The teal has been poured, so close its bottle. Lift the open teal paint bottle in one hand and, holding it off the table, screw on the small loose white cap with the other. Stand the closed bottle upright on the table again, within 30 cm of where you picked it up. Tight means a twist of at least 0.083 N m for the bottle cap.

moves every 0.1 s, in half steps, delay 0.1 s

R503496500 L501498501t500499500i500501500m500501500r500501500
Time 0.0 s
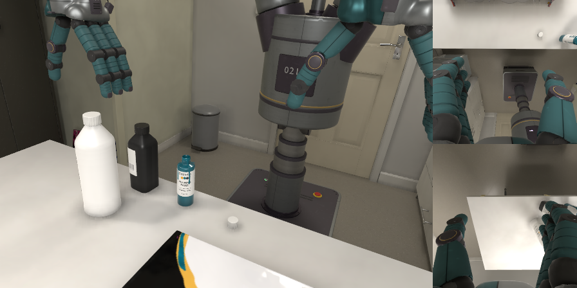C524 R410548455500600500589500454201t500381732i537616735m500616735r463616735e458394533 L565537384500600501411500546202t500620732i537383734m500383734r463383734e606374457

R503496500500526500500t500506500i500494500m500494500r500494500 L499498501t500494500i500506500m500506500r500506500
R501496501500568500500t500511500i500489500m500489500r500489500 L493500501500498500500t500488500i500512500m500512500r500512500
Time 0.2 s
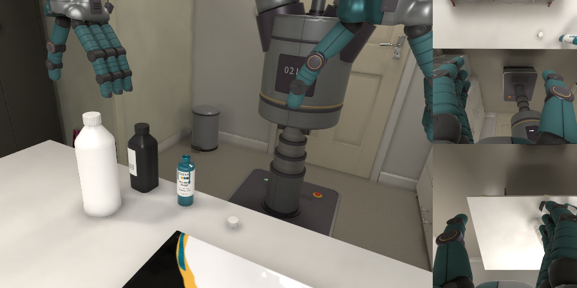C524 R410548455501600500588500452201t500381732i537616735m500616735r463616735e458394533 L564537384500600501411500546202t500619732i537384735m500384735r463384735e606375457

R503496503500596500500t500511500i500489500m500489500r500489500 L486502502500494500500t500489500i500512500m500512500r500512500
R504494502500602500500t500509499i500489499m500489499r500489499 L480504502500492500500t500491500i500511500m500511500r500511500
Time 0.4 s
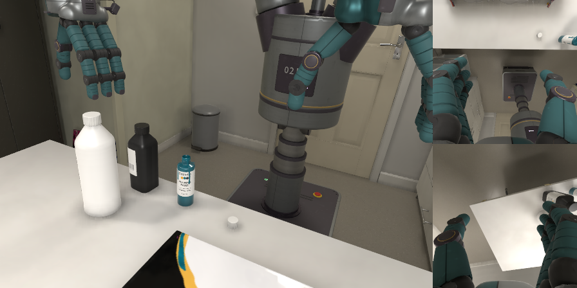C524 R410548455501600500569500427189t500389732i537607735m500607735r463607735e459394532 L563537384500600501411500545190t500611732i537393735m500393735r463393735e605375456

R503494500501600501500t500507499i500489499m500489499r500489499 L473506500500492500500t500493500i500511500m500511500r500511500
R501494501501598501500t500506500i500489500m500489500r500489500 L470508500499492501500t500494500i500511500m500511500r500511500
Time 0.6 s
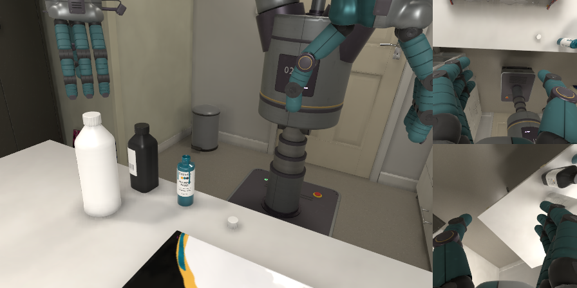C524 R410548455500600500535499406177t500394732i537600735m500600735r463600735e462392529 L561538384500600501409500542178t500606732i537400735m500400735r463400735e603376456

R503496500501598499500t500507500i500488500m500488500r500488500 L469512502499492501500t500494500i500511500m500511500r500511500
R503496503500598500500t500508500i500487500m500487500r500487500 L470514503499492501500t500493500i500511500m500511500r500511500
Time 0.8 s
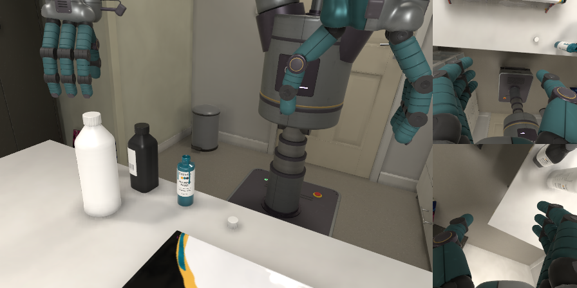C524 R410548455500600500498500400167t500398732i537594734m500594734r463594734e465391526 L557539384500600501408500539167t500602733i537407735m500407735r463407735e600377456

R501494501500598500500t500508500i500488500m500488500r500488500 L469512502500492500500t500492500i500511500m500511500r500511500
R504494502500598500500t500509499i500488500m500488500r500488500 L469514502500492500500t500491499i500511500m500511500r500511500
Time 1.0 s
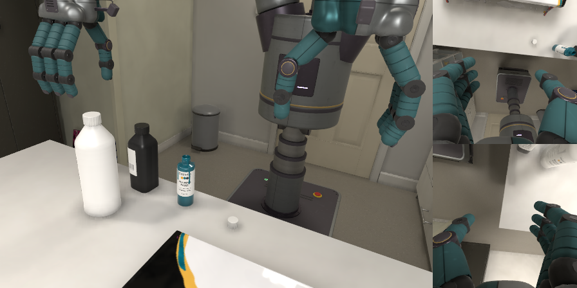C524 R410548455500600500460500408153t500403732i537585734m500585734r463585734e468390523 L553541384500600501407500536156t500598733i537414735m500414735r463414735e598379456

R503496500500598500500t500509499i500487500m500487500r500487500 L469514502499492501500t500491499i500511500m500511500r500511500
R503498500501598499500t500510500i500488500m500488500r500488500 L472516502499492501500t500490499i500512500m500512500r500512500
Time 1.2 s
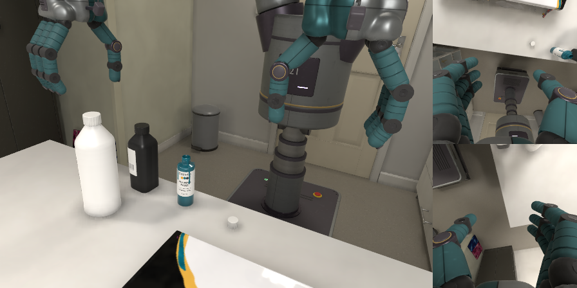C524 R410548455500600500429500430141t500408732i537578734m500578734r463578734e471390520 L550543384500600502405500533144t500592732i537421735m500421735r463421735e594381455

R503496500501598499500t500511500i500488500m500488500r500488500 L473516500499492501500t500490500i500512500m500512500r500512500
R503494500500596500500t500512500i500488500m500488500r500488500 L473518500499490501500t500489500i500512500m500512500r500512500
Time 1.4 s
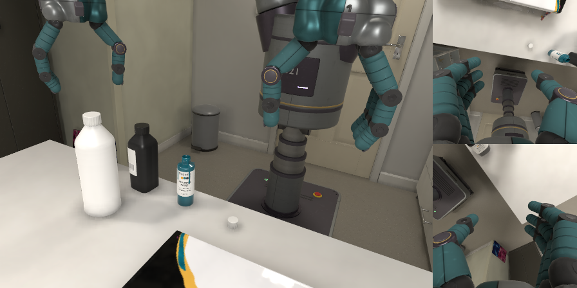C524 R410548455501600500408501462128t500413732i537570734m500570734r463570734e474390516 L547545384500600501404500529131t500587732i537428735m500428735r463428735e591383455

R514494506497572503500t500512500i500495500m500495500r500495500 L472516502499490501500t500489500i500511500m500511500r500511500
R529494514491534505500t500512500i500495500m500495500r500495500 L473516503499492501500t500489500i500505500m500505500r500505500
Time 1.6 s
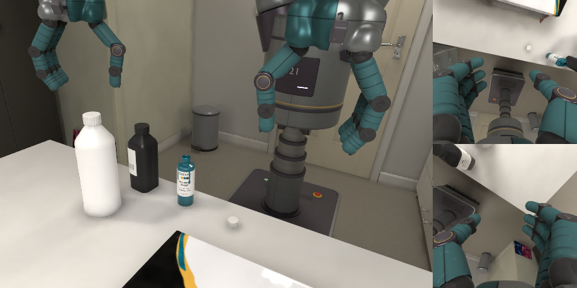C524 R411548455501600500400501496114t500420732i537563734m500563734r463563734e477390513 L543547384500600501403500525118t500581732i537435735m500435735r463435735e589385455

R549494520486512508500t500511500i500496500m500496500r500497500 L476518503497492500500t500489500i500504500m500504500r500504500
R565494527481506509500t500512500 L476518500497492500500t500489500
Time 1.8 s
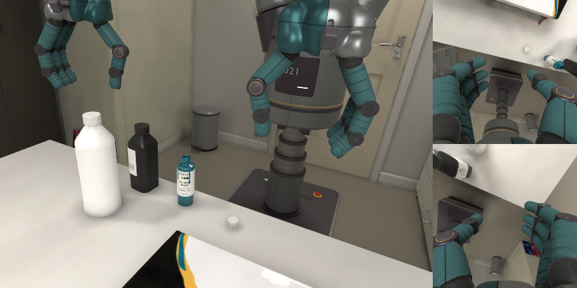C524 R414548456498600496400499506106t500427732i537562734m500562734r463562734e480387514 L540549384500600501403500523108t500575732i537439735m500439735r463439735e586387454

R583498522476508509500t500502500i500498500m500498500r500498500 L474518502499492501500t500489500
R591504516474512510500t500510499i500493499m500493499r500493499 L474518502499492501500t500494500i500505500m500505500r500505500
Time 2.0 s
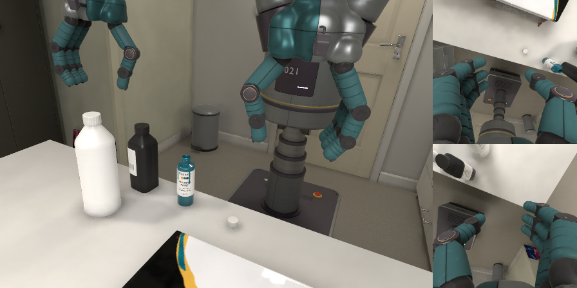C524 R421548459494599488401495509097t500433732i537559734m500559734r463560734e483380519 L537552384501600501402501519100t500568732i537440735m500440735r463440735e583389454

R596510510473514509500t500504500i500499500m500499500r500499500 L474520502499490501500t500499500i500501500m500501500r500501500
R598514503473512509500t500507500i500497500m500497500r500497500 L473522500497490503500t500497500i500501500m500501500r500501500
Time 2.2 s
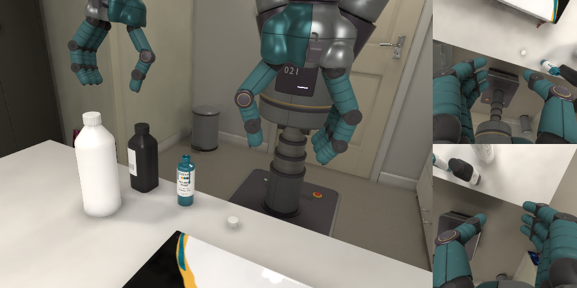C524 R431549459489597478401492515091t500436732i537556734m500556734r463557734e485373525 L534554384501600501401501516094t500564732i537442735m500442735r463442735e580392454

R593518498473512509500t500501501i500503501m500503501r500503501 L473522500497492503500i500498500m500498500r500498500
R592520491473512509500 L476522500499492501500i500499500m500499500r500499500
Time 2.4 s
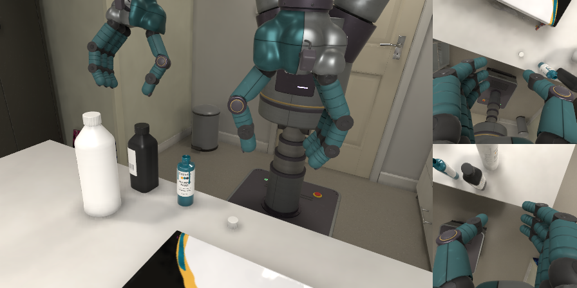C524 R441550459483593468403489521088t500439732i537556734m500556734r463557734e485370530 L531557384501600501401500512093t500564732i537442735m500442735r463442735e577395454

R590524485473512509500t500499500 L477522502499492501500
R589526478470512509500 L476522500499492501500
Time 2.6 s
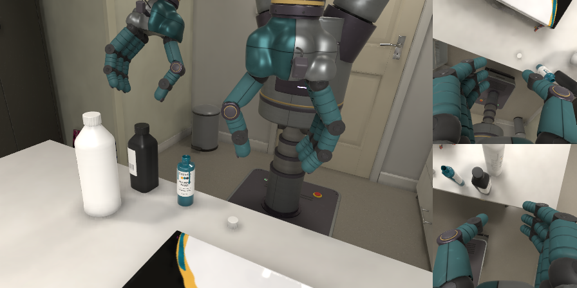C524 R450553458477589460405487527091t500439732i537558735m500558735r463559735e482370533 L528559384501600501400501509093t500562732i537442735m500442735r463442735e574397454

R589528472470512509500 L477524502499492501500
R588530468470512509500 L479522501499490501500
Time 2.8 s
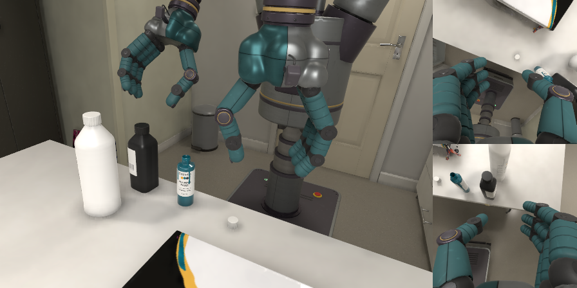C524 R459556455470583453407486534091t500439732i537558735m500558735r463559735e477375531 L525562384501600501400501506092t500562732i537442735m500442735r463442735e572400454

R585532465470510509500 L482522501499490501500
R576534465471510507500 L482520498497492503500
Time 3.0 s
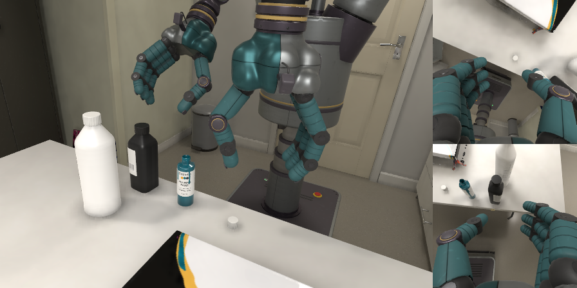C524 R468559451465576446409486540091t500439732i537558735m500558735r463559735e475382524 L523565384501600501400501502092t500562732i537442735m500442735r463442735e570403454

R571534465473510509500 L482522501499494501500
R568534465474510510500 L483520502499494501500
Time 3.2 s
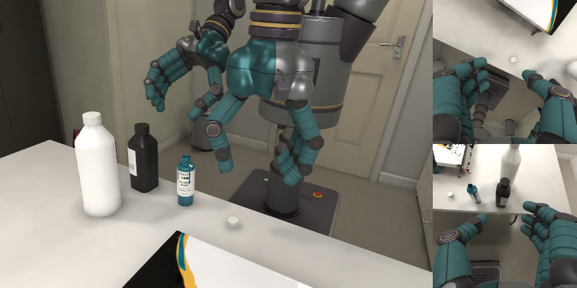C524 R475562448460570441412488545091t500439732i537558735m500558735r463559735e474393514 L521568384501600500400501499092t500562732i537442735m500442735r463442735e568405454

R565534462474510510500 L483520502499492501500
R564536457473510509500e542634401 L486522502499492501500
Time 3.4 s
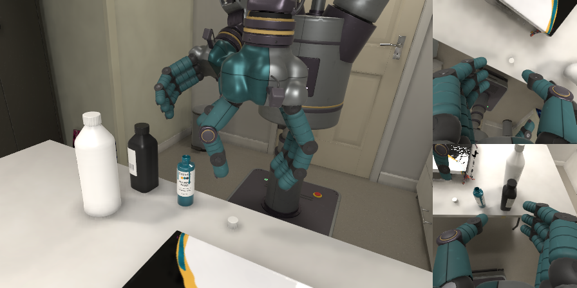C524 R482565444455563437414489550091t500439732i537558735m500558735r463559735e475405503 L519570384501600500400501496092t500562732i537442735m500442735r463442735e566408453

R561538457473510512500e575628395 L486522502499492501500
R561540454473510512500e596628401 L486522502499494501500
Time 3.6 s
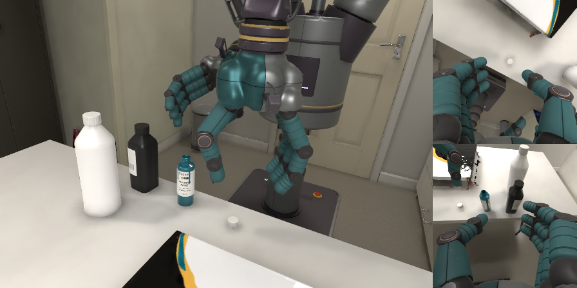C524 R488569440450555433417491554091t500439732i537558735m500558735r463559735e479418493 L517573384500600500400501493092t500562732i537442735m500442735r463442735e564410453

R560544450473510512500e608624411 L487524501499492501500
R555546447473512512500e615620424 L487524501500492500500
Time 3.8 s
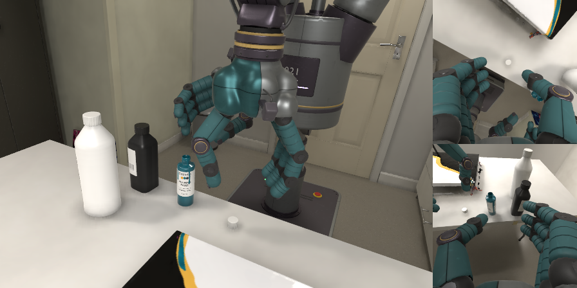C524 R494573435446547430419493559091t500439732i537558735m500558735r463559735e489430483 L515576384500600500400500490092t500562732i537442735m500442735r463442735e562413453

R543546447475510512500e597616446 L489524502500494500500
R530542453478510509500e566606469 L491520502499494501500
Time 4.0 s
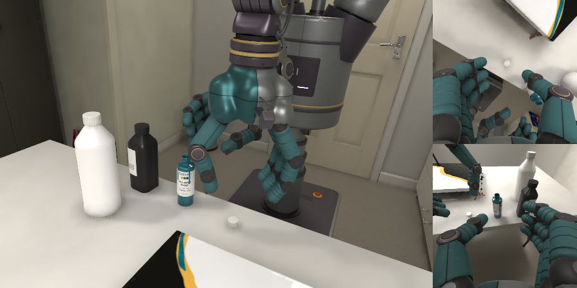C524 R499577429441537429422496563091t500439732i537558735m500558735r463559735e501442475 L514579384501600501401501487092t500562732i537442735m500442735r463442735e561416453

R514536462481508506500 L496516504
R504528472487504504500 L498510504499496501500
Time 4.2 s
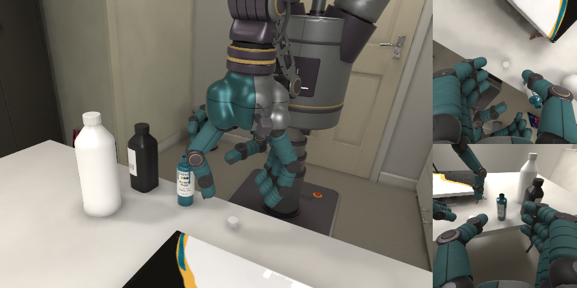C524 R502582424436530429425498566091t500439732i537558735m500558735r463559735e508453471 L513582384500600500401500485092t500562732i537442735m500442735r463442735e560419453

R498514480493500501500 L500504500
R496508490497498500500
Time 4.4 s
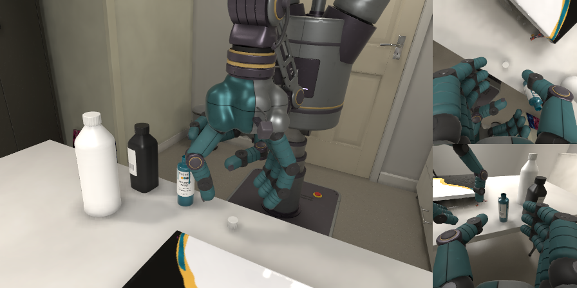C524 R501584422434526429427500568091t500439732i537558735m500558735r463559735e511460470 L513583384500600500401500484092t500562732i537442735m500442735r463442735e559420453

L501500501
hold
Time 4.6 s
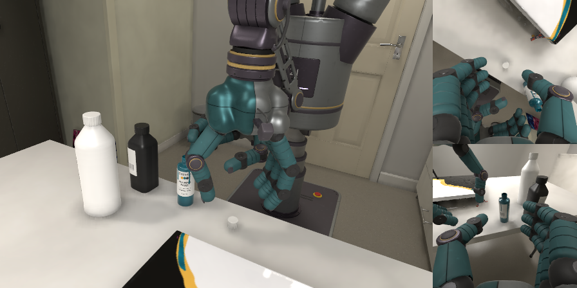C524 R501585421435525429426500568091t500439732i537558735m500558735r463559735e511462470 L513583384500600500401500484092t500562732i537442735m500442735r463442735e559420453

R500498500500500500500
hold
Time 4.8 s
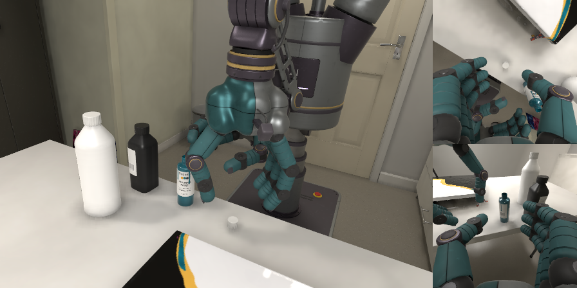C524 R501585421435525428426500567091t500439732i537558735m500558735r463559735e511462470 L513583384500600500401500484092t500562732i537442735m500442735r463442735e559420453

hold
hold
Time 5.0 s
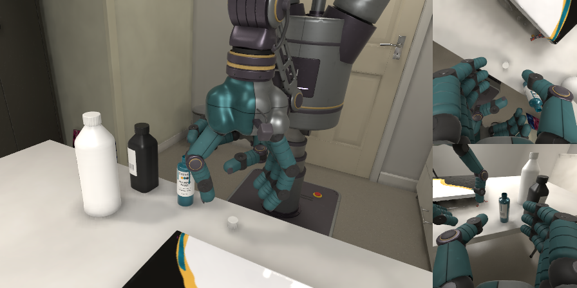C524 R501585421435525429426500567091t500439732i537558735m500558735r463559735e511462470 L513583384500600500401500484092t500562732i537442735m500442735r463442735e559420453

hold
R501496501 L501492504
R501494504
hold
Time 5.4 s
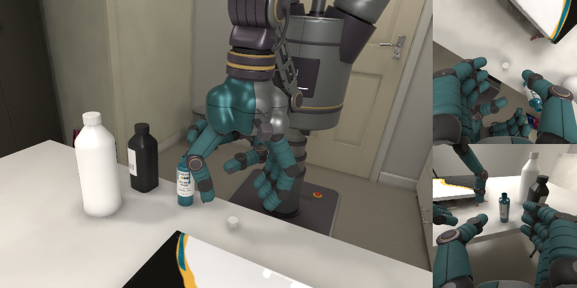C524 R501585421435525429426500567091t500439732i537558735m500558735r463559735e511462470 L513583384500600500401500484092t500562732i537442735m500442735r463442735e559420453

R501496501
hold
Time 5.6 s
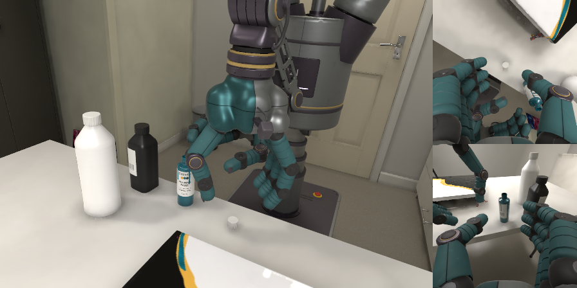C524 R501584421435525428426500567091t500439732i537558735m500558735r463559735e511461470 L513583384500600500401500484092t500562732i537442735m500442735r463442735e559420453

Rt500501500i500499500m500499500r500499500 Lt500499500i500501500m500501500r500501500
R499500499t500507500i500493500m500493500r500493500 L501498501t500493500i500507500m500507500r500507500
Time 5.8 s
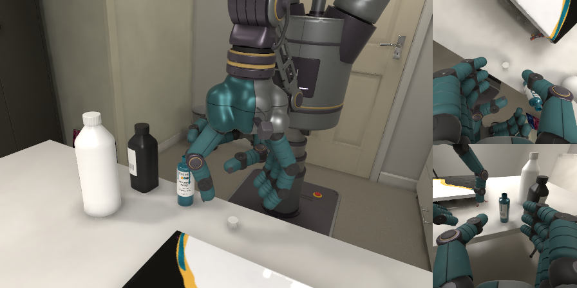C524 R501584421435525428426500567091t500439732i537558735m500558735r463559735e511461470 L513583384500600500401500484092t500562732i537442735m500442735r463442735e559420453

R496504496499500501500t500512500i500488500m500488500r500488500 L500504503t500488500i500512500m500512500r500512500
R491508490497500503500t500512500i500488500m500488500r500488500 L500510503t500488500i500512500m500512500r500512500
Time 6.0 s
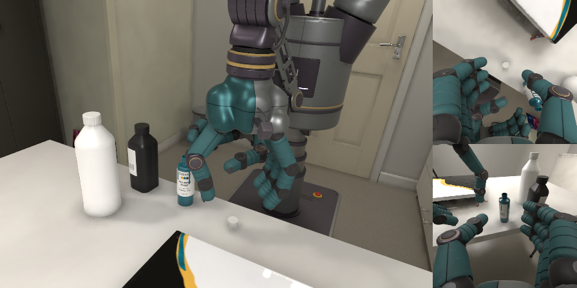C524 R501585420435525428426500567088t500440732i537557735m500557735r463557735e511462470 L513583384500600500401500484089t500560732i537443735m500443735r463443735e559420453

R488512487496500504500t500502500i500499500m500499500r500499500 L500514503t500488500i500512500m500512500r500512500
R485516484496500504500t500509498i500495499m500495499r500495499 L499516501t500488500i500513500m500513500r500513500
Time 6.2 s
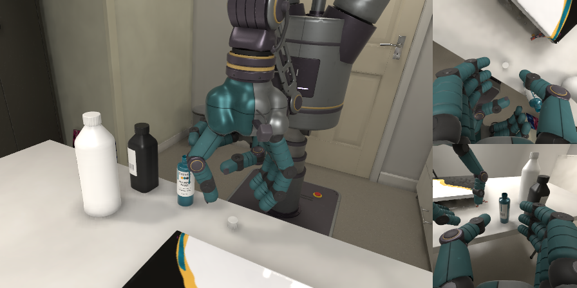C524 R500586419434524428426500568072t500448732i537548735m500548735r463549735e512463470 L513584384500600500401500484073t500553732i537452735m500452735r463452735e559421453

R484516482496500504500t500504500i500496500r500496500 L500518503t500498500i500501500m500501500r500501500
R482514481496498504500t500506499i500496499m500496499r500496499 L500518503t500490498i500505499m500505499r500505499
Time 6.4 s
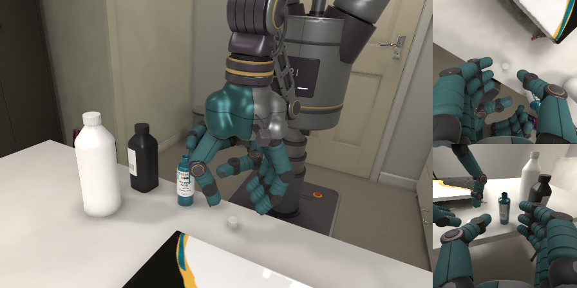C524 R498588417434521428426500568070t500449732i537548735m500548735r463549735e512466470 L513587384500600500401500484059t500546732i537459735m500459735r463459735e559423453

R481514479496498504500t500499501i500499500m500500501r500499500 L500520503t500496500i500503500m500503500r500503500
R480514478496500504500t500503500i500498500m500498500r500498500 L500520503t500495500
